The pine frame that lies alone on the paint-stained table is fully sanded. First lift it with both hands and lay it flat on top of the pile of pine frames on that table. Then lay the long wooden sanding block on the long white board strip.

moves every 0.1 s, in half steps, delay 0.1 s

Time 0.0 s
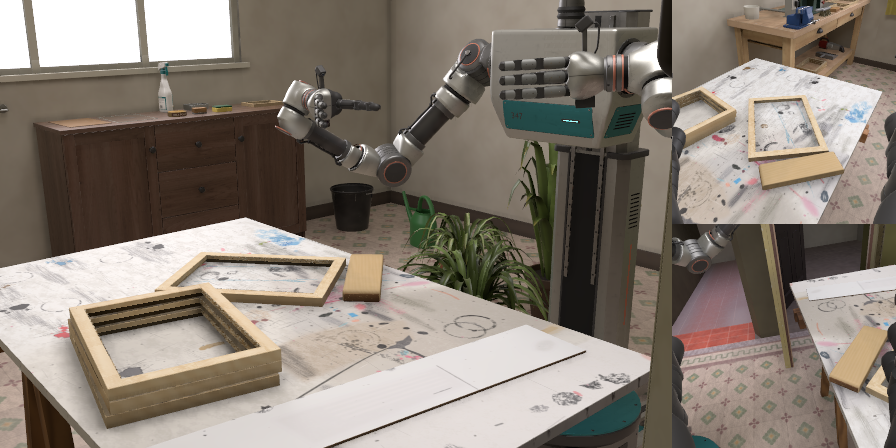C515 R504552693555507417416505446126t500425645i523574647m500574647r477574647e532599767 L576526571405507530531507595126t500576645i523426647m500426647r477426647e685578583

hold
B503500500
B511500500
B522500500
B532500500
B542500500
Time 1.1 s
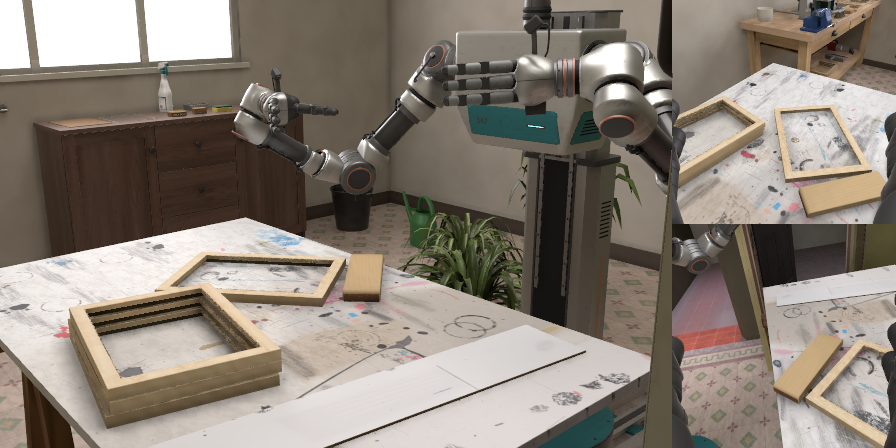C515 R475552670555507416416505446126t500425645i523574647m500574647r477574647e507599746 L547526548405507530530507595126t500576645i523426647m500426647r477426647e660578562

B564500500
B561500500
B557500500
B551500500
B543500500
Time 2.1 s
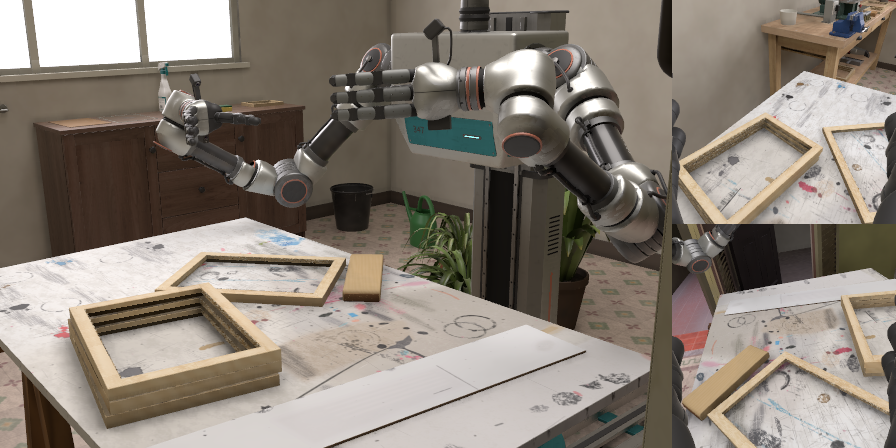C515 R437552639555507417416506446126t500425645i523574647m500574647r477574647e466599712 L509526517405507530531506595126t500576645i523426647m500426647r477426647e619578528

B500500500
E490511
E471534
E451556
E446562
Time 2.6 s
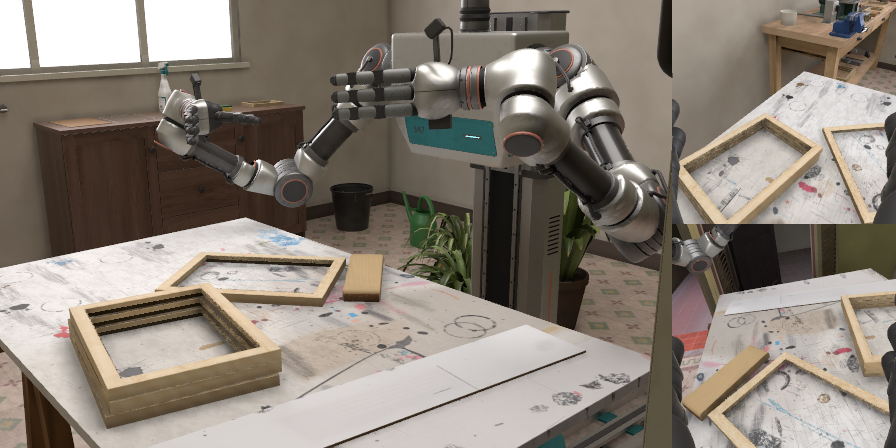C515 R437552639555507417416505446126t500425645i523574647m500574647r477574647e466599712 L509526517405507530530507595126t500576645i523426647m500426647r477426647e619578528

E459547
hold
hold
hold
hold
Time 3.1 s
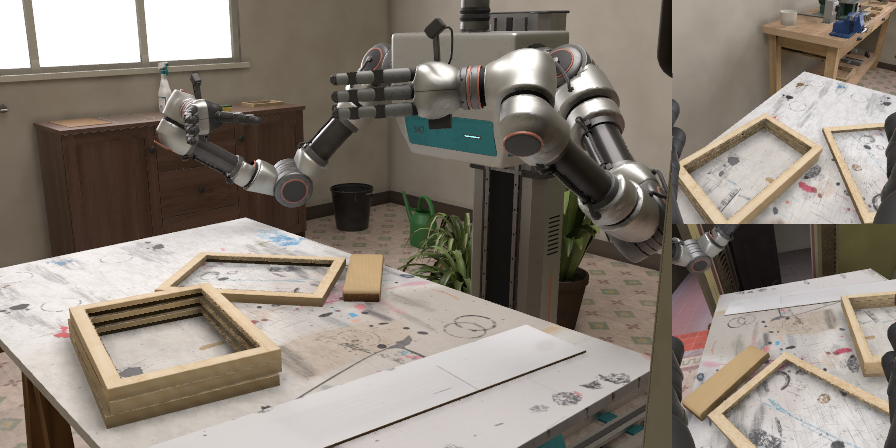C515 R437552639555507417416505446126t500425645i523574647m500574647r477574647e466599712 L509526517405507530530507595126t500576645i523426647m500426647r477426647e619578528

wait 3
Li500497499r500497499
Li500488494r500488494
Li500486493r500486493
Li500481489r500481489
Li500486491r500486491
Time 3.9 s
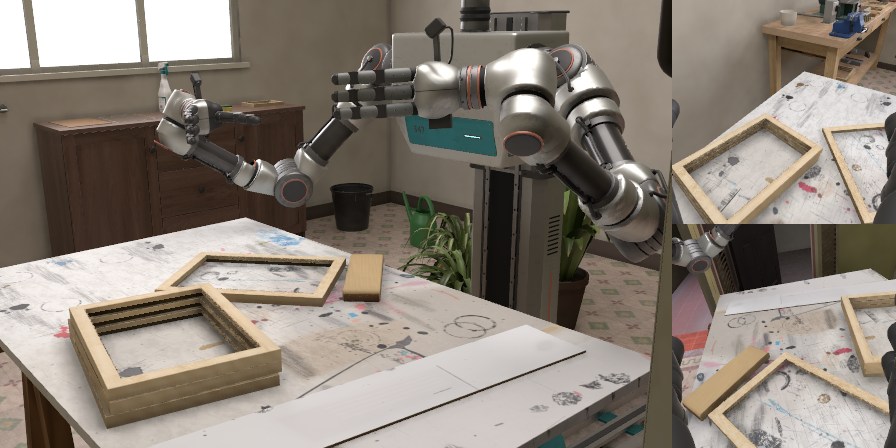C515 R437552639555507417416505446126t500425645i523574647m500574647r477574647e466599712 L509526517405507530530507595126t500576645i523414641m500426647r477414641e619578528

Li500487491r500487491
Li500491493r500491493
hold
hold
Ri500504499r500504499
Ri500512494r500512494
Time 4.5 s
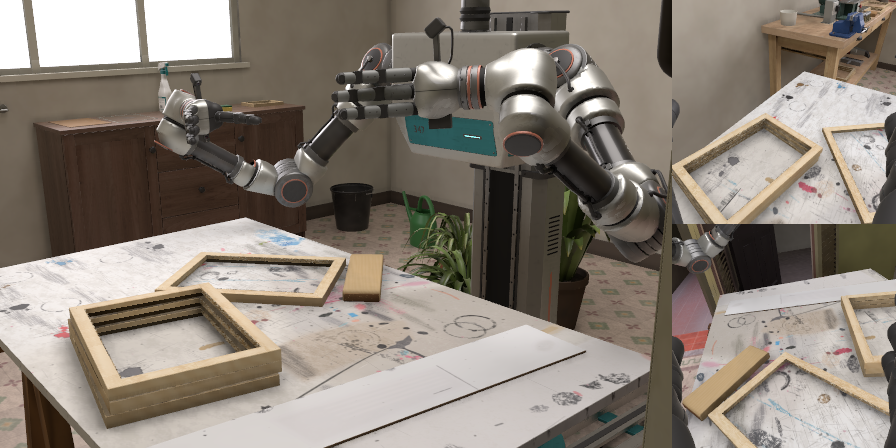C515 R437552639555507417416505446126t500425645i523574647m500574647r477574647e466599712 L509526517405507530530507595126t500576645i523397629m500426647r477397629e619578528

Ri500518490r500518490
Ri500517490r500517490
Ri500514491r500514491
Ri500511492r500511492
Ri500509493r500509493
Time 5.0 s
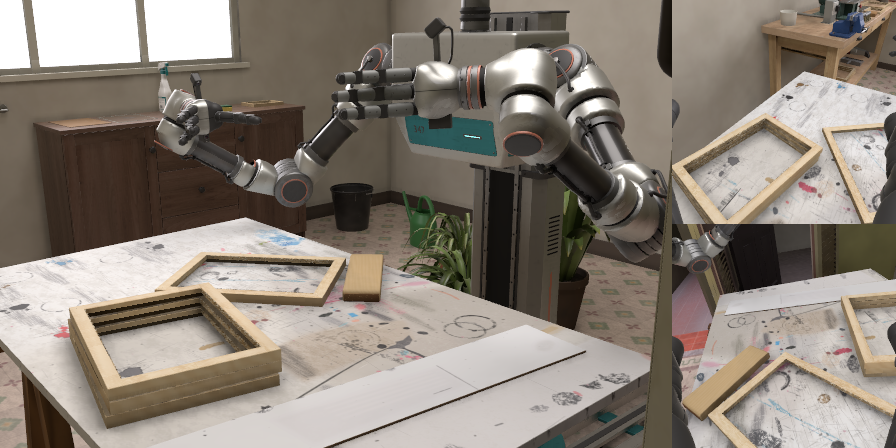C515 R437552639555507417416505446126t500424645i523594636m500574647r477594636e466599712 L509526517405507530530507595126t500576645i523397629m500426647r477397629e619578528

hold
hold
Re493490532
Re483478571
Re481468587
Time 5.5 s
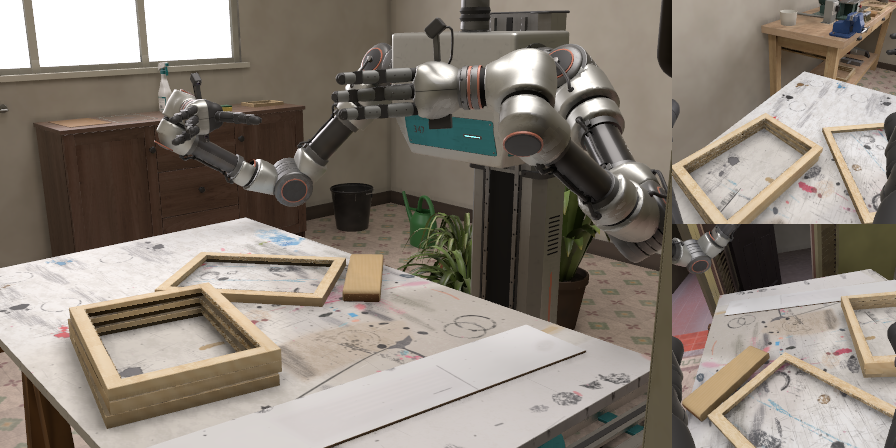C515 R437552639555507417416505446126t500424645i523603629m500574647r477603629e465598715 L509526517405507530530507595126t500576645i523397629m500426647r477397629e619578528

Re481458584
Re482452579
Re481448574
R500500500e480444568
Re482438562
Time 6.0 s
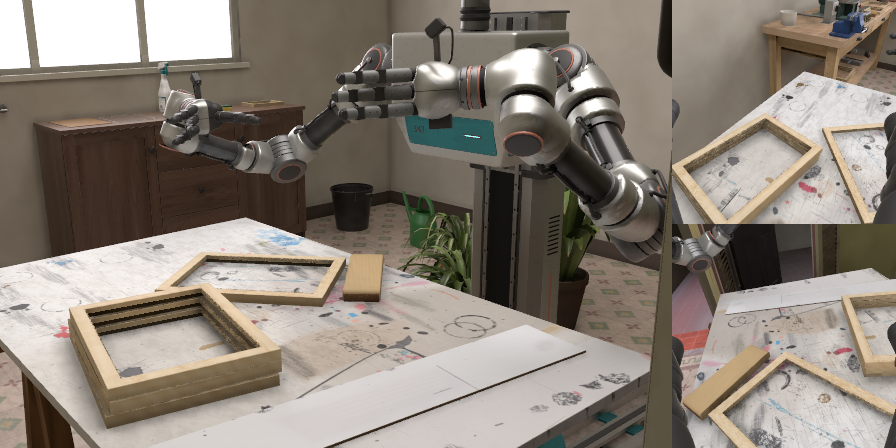C515 R437552639555507417416505445126t500424645i523603629m500574647r477603629e460586737 L509526517405507530530507595126t500576645i523397629m500426647r477397629e619578528

Re484438553
Re490460533
hold
hold
R498506499502500501500t500501500m500499500 L498508506500494493500t500499500m500501500
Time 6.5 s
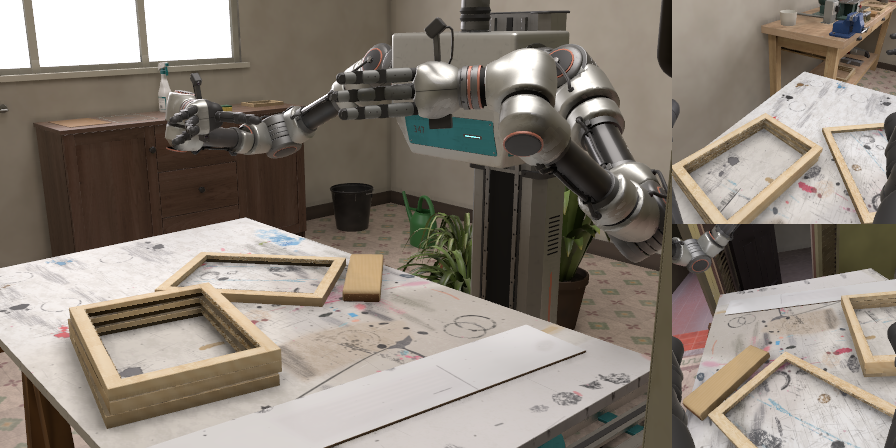C515 R437552639555507417416505446126t500424645i523603629m500574647r477603629e456574748 L509526517405507530530507595126t500576645i523397629m500426647r477397629e619578528

R498512496504502501500t500507500m500494500e502510491 L495514514502488484500t500493500m500507500
R495514494506504502500t500512500m500488500e503514490 L493520520504482478500t500488500m500512500
R493518492506504502500t500511500m500489500e502508491 L491524521507478475500t500489500m500511500
R495518491509504502500t500509499m500490499e499502494 L490526523507476475500t500491499m500511499
R495518491509504502500t500507499m500490499e498498499 L488526526505476474500t500493500m500511500
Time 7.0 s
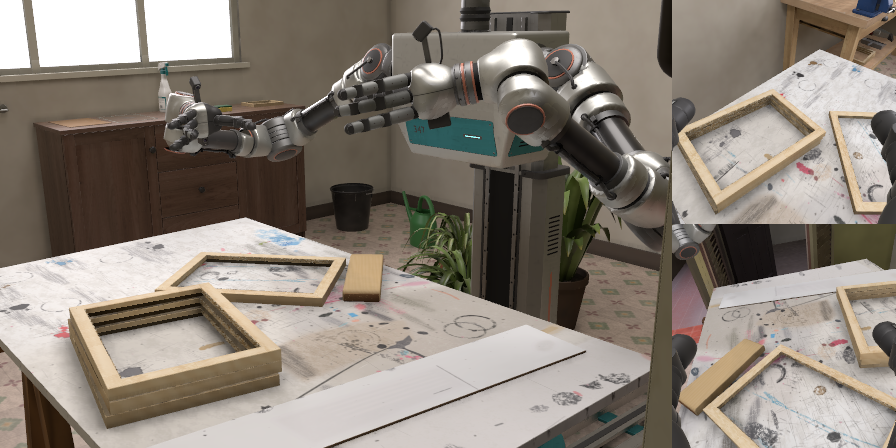C515 R436555638553511416415506448110t500435646i523603629m500563647r477603629e456576747 L507531521404521518518499598110t500565646i523397629m500437647r477397629e625571526

R493518492509504502500t500506500m500489500 L486526527505476474500t500494500m500511500
R493518492509504502500t500506500m500488500 L486528527507474475500t500494500m500512500
R493516492509506502500t500507500m500487500 L485528526508474476500t500493499m500512500
R493516492509506505500t500508500m500488500 L484528528507474478500t500492499m500512500
R495518494509506505500t500509500m500488500 L482530529506472476500t500492499m500512500
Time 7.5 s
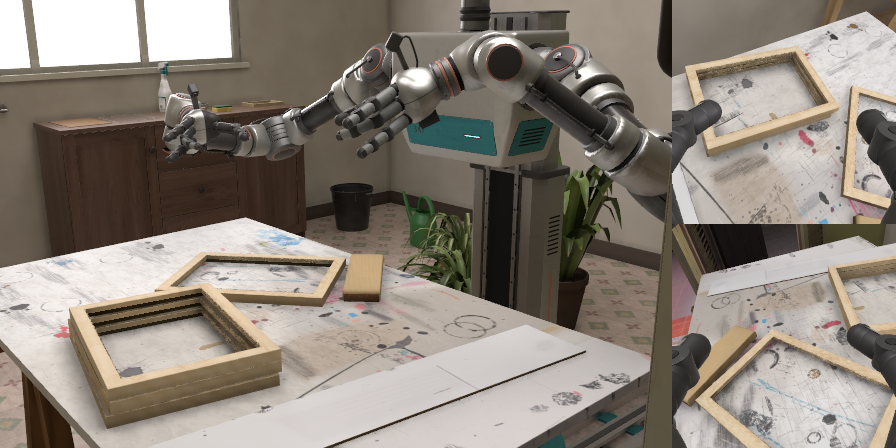C515 R434560635549519415413509452085t500444645i523603629m500546647r477603629e456575746 L504539527410543497493492599084t500556645i523397629m500454647r477397629e624561521

R493518492510506503500t500509500m500488500 L481530531506470476500t500491500m500512500
R493518492510506503500t500509500m500495500 L480530535507470478500t500491500m500505500
R493518492510506503500t500509500m500495500 L479532537506470479500t500490500m500505500
R493516492510506503500t500509500m500497500 L479534537506470479500t500491500
R493516492510506503500t500510500 L478534539505470481500t500489500
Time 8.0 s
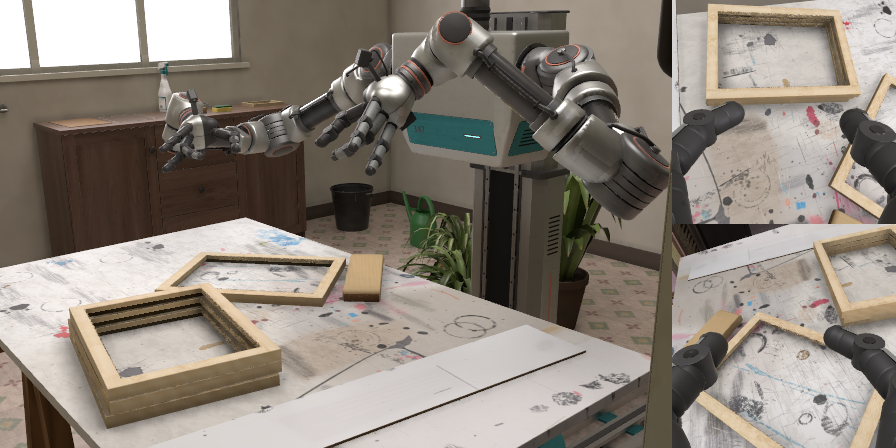C515 R433565633544529415410511458060t500455645i523603629m500533647r477603629e454573747 L499548536425561476463491592059t500544645i523397629m500467647r477397629e605558519

R493518492510508503500t500507500m500499500 L477534543505470481500t500498500m500505499
R493518492512508504500t500505499i500499501m500489498r500499501 L477536546505468481500t500491499i500502502m500517496r500502502e409476513
R492518491513508503500i500499500m500499500r500499500 L478538549503468482500t500496500i500501500m500499500r500501500e415458512
R492518491513508503500t500502500m500499500 L479538550504468485500t500495500m500495501e418456518
R493520492512508504500t500504500i500501499m500505501r500501499 L479538554504466485500i500498498m500492502r500498498e416460524
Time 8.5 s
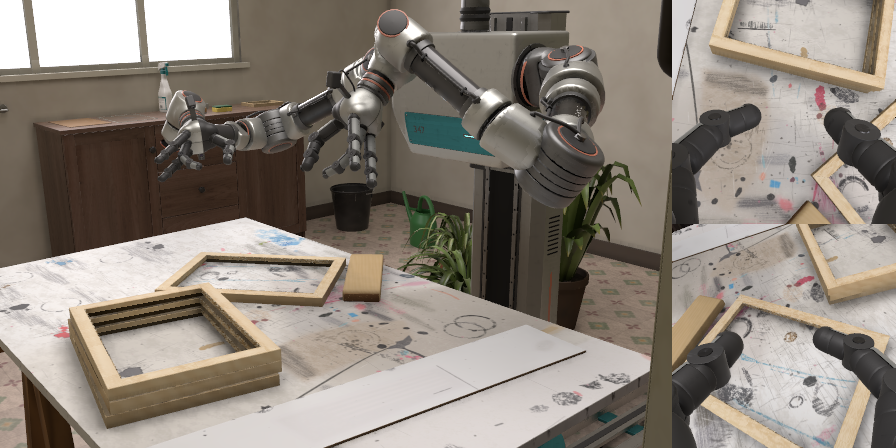C515 R430571630537539416407513465043t500465645i523602630m500525646r477602630e453570747 L493559547446574459436496577038t500534645i523399630m500478645r477399630e581552522

R492520491514510505500t500503500i500502498r500502498 L479540557502466484500i500498498r500498498e412458533
R490524493515510504500m500502500 L478544561501468486500e411450540
R490524493515512504500i500504496r500504496 L480546565503468487500i500496496r500496496e416440544
R489526491516512505500i500504496r500504496 L482546569501466488500i500496496r500496496e414440555
R487526490518512506500i500503498 L485548575501464488500e417446562
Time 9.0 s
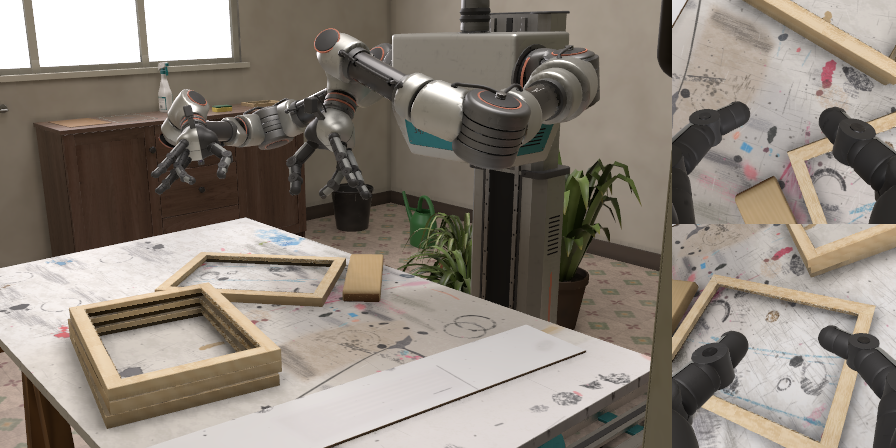C515 R428577628527551419404513476044t500468645i523599632m500530647r477599632e451568746 L488571564472580447415505552044t500532645i523401633m500470647r477401633e557539531

R487532490520514507500 L488552581502466491500e419460572
R486536489520516507500i500503497 L490554585500468493500e425480578
R487540487522518507500e495494494 L491556587502470494500e431490583
R485544486524520508500e486484482 L493558588502474497500e441488583
R483550487523520510500 L494560586502482501500e448488581
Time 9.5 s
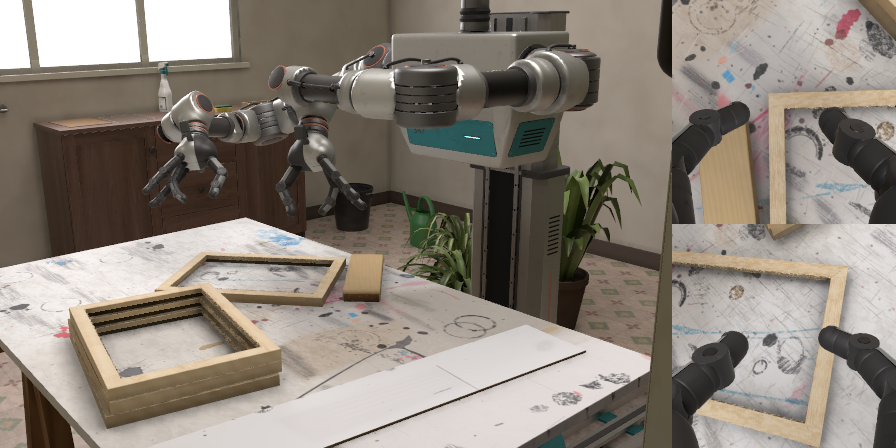C515 R424587625512567427401510492044t500468645i523602630m500530646r477599632e448565743 L485586586497581441403512522044t500532645i523401633m500470647r477401633e534530553

R483556487523520510500e493492490 L493562581504488505500e459488577
R484562485523520510500e490508467 L489566573507496508500e467488566
R484564485521518509500 L486566560507502510500e475508552
R488556486515514507500 L486556545507508510500
R492540491509510505500 L488544529507510508500
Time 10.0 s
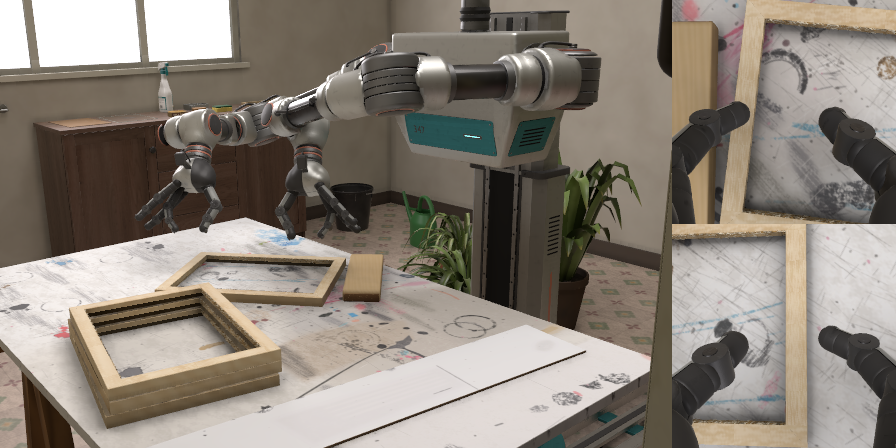C515 R419604622494581442401501512044t500468645i523603629m500530646r477599632e445565735 L482604607498582443401507512044t500532645i523401633m500470647r477401633e523528573

R498520496505506504500 L492524514
R498506499 L498508506503502502500
R500500500
hold
R501502498t500503500m500497500r500503497 L500500497t500497500m500503500
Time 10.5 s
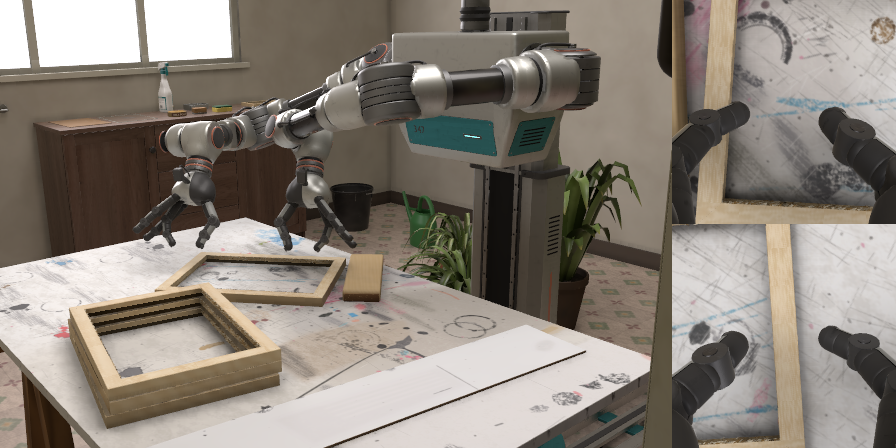C515 R417610620489584446402498517044t500468645i523603629m500530646r477599632e445566732 L480610611493584446401502517044t500532645i523401633m500470647r477401633e522532575

R499520494t500505500m500495500 L498502493t500495500m500505500
R497538490501500498500 L497506490t500499500m500502500
R497548488i500499501m500496499 L498510486t500493498i500497498m500511497r500497498
R498552486t500510498i500496504m500485496r500501499 L497510485t500498500i500496496m500501500r500496496
R499544489t500502500i500500501m500497500r500504496 L497508488t500495499i500497497m500507498r500497497
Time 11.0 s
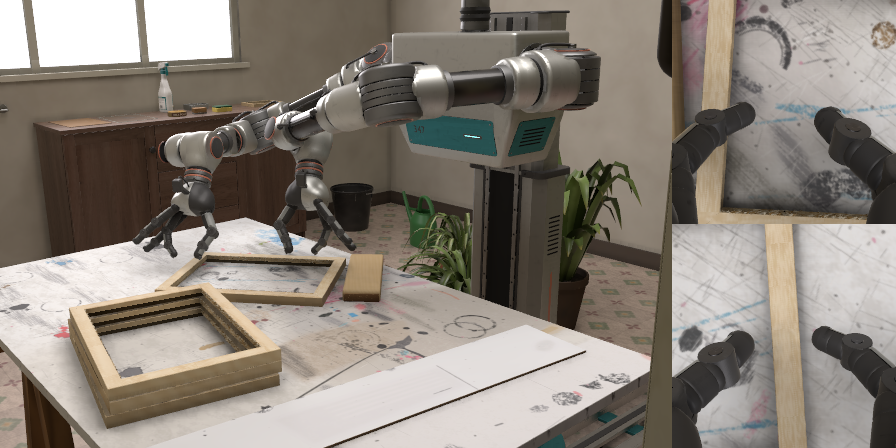C515 R417617618490584447401499517036t500472645i523602629m500525646r477598633e446569729 L480611609492584446402502517035t500528645i523401633m500475646r477401633e523532574

R496532492i500501499m500503501r500503498 L497506490t500500501i500497498m500496501r500497498
R486516499t500497501r500505495 L495504496m500497501
R474506505i500502498m500505501r500504496 L490504500
R461500508r500503497 L485504503
R450500509i500503497 L482504504
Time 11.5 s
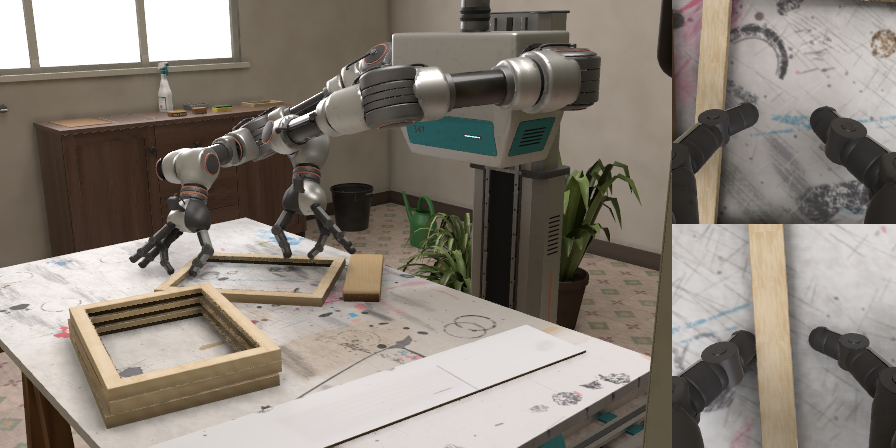C515 R414624617490584447401499517033t500473645i523600631m500524646r477601630e446572727 L478613607493584446401502517033t500526645i523398630m500476646r477398630e523533573

R445500508 L482508504
R444498510 L482510504
R446500511 L485512503
R451500511 L489514501
R461500508 L493514502
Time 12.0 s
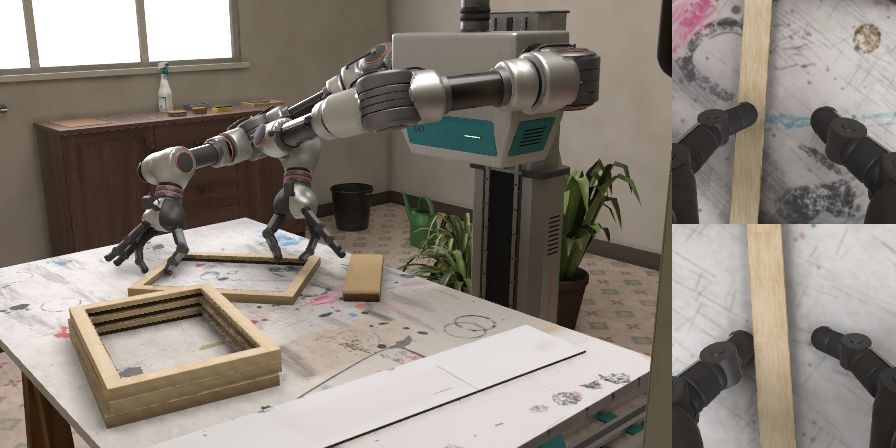C515 R399624620490584447401499517035t500472645i523600631m500525647r477602629e445571723 L473615608493584446401502517033t500526645i523399630m500475647r477399630e522535577

R471500505t500501499 L496514502
R490500503t500502499 L499522502
R506500499 L500532500
R511500499t500501500 L500530500
R510500497 L500522500
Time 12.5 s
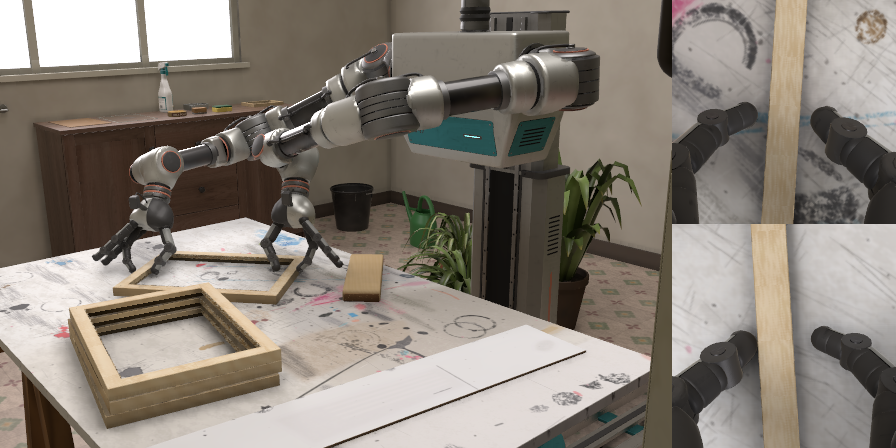C515 R394624621489584447401498517034t500474644i523600631m500525647r477602629e445571722 L472621609493584446401502517033t500526645i523399630m500475647r477399630e522539579

R506500499t500499500
L500502500
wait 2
Rt500505500i500502498m500495500 Lt500494500m500506500
Rt500511500m500489500 Lt500489500m500511500
Rt500503500m500495499r500500501 Lt500494498i500500499m500509497r500500499
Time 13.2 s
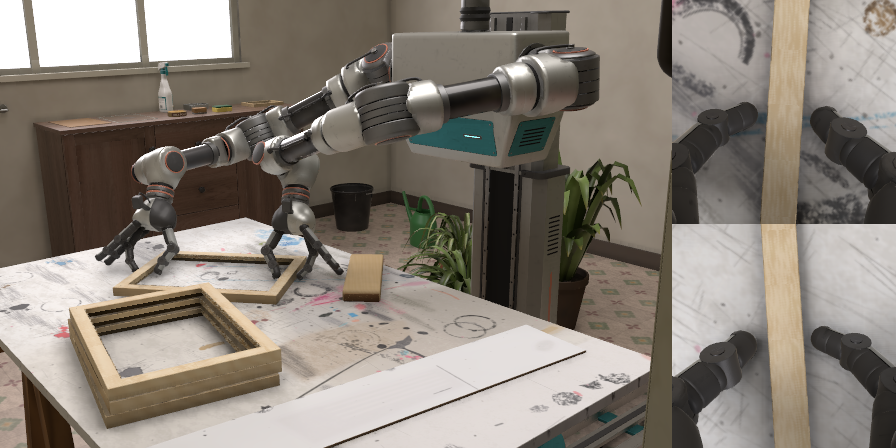C515 R395624621489584447401498517033t500474645i523600631m500524647r477602629e445571722 L472624609493584446402502517031t500526645i523399630m500476647r477399630e522541579

Rt500510497i500500499m500484494r500496503 Lt500499500i500499499m500501500r500499499
Rt500517493i500498502m500473487r500494505 Lt500496499m500506498
Rt500522490i500495504m500467483r500492507 Lt500487496i500500499m500520493r500500499
Ri500495504m500470484r500495504 Lt500479491i500503502m500532484r500503502
Ri500494504m500469484r500496503 Lt500478490i500506505m500535481r500506505
